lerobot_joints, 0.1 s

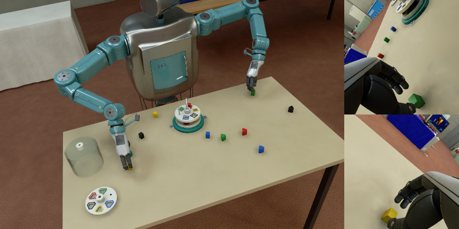R joints 88 67 -91 105 47 -59 66, 565 -371 46, 1 0 -100, 97 -26 1, 30, tips 15 25 124, 24 69 125, 7 69 125. L joints 82 102 -92 127 98 -36 -40, 377 374 54, 11 8 -99, -60 80 0, 28, tips 15 -25 125, 23 -69 126, 6 -69 125. Torso joints 235. Base. Camera 1399 -414 941, -74 23 -64, 38 92 -10
{"right_j1.pos": 88.0, "right_j2.pos": 66.9, "right_j3.pos": -91.2, "right_j4.pos": 104.7, "right_j5.pos": 47.0, "right_j6.pos": -59.4, "right_j7.pos": 66.5, "right_grip.pos": 31, "right_thumb_x.pos": 14.8, "right_thumb_y.pos": 24.5, "right_thumb_z.pos": 124.3, "right_index_x.pos": 24.2, "right_index_y.pos": 69.2, "right_index_z.pos": 125.4, "right_middle_x.pos": 6.8, "right_middle_y.pos": 69.0, "right_middle_z.pos": 125.1, "left_j1.pos": 82.3, "left_j2.pos": 101.7, "left_j3.pos": -92.0, "left_j4.pos": 126.6, "left_j5.pos": 97.8, "left_j6.pos": -36.1, "left_j7.pos": -40.2, "left_grip.pos": 30, "left_thumb_x.pos": 14.8, "left_thumb_y.pos": -25.4, "left_thumb_z.pos": 124.5, "left_index_x.pos": 23.5, "left_index_y.pos": -68.5, "left_index_z.pos": 125.6, "left_middle_x.pos": 6.1, "left_middle_y.pos": -69.0, "left_middle_z.pos": 125.3, "t1.pos": 235.0, "forward.pos": 0.0, "left.pos": 0.0, "turn_left.pos": 0.0}

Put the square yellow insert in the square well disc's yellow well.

{"right_j1.pos": 86.3, "right_j2.pos": 66.4, "right_j3.pos": -91.5, "right_j4.pos": 104.0, "right_j5.pos": 45.4, "right_j6.pos": -58.0, "right_j7.pos": 67.5, "right_grip.pos": 31, "right_thumb_x.pos": 15.0, "right_thumb_y.pos": 24.5, "right_thumb_z.pos": 124.3, "right_index_x.pos": 24.1, "right_index_y.pos": 69.3, "right_index_z.pos": 125.3, "right_middle_x.pos": 6.8, "right_middle_y.pos": 69.4, "right_middle_z.pos": 125.5, "left_j1.pos": 82.3, "left_j2.pos": 101.7, "left_j3.pos": -92.0, "left_j4.pos": 126.6, "left_j5.pos": 97.8, "left_j6.pos": -36.1, "left_j7.pos": -40.2, "left_grip.pos": 30, "left_thumb_x.pos": 14.9, "left_thumb_y.pos": -25.1, "left_thumb_z.pos": 124.6, "left_index_x.pos": 23.8, "left_index_y.pos": -68.8, "left_index_z.pos": 125.8, "left_middle_x.pos": 6.1, "left_middle_y.pos": -68.7, "left_middle_z.pos": 125.6, "t1.pos": 235.0, "forward.pos": 0.0, "left.pos": 0.1, "turn_left.pos": 0.0}
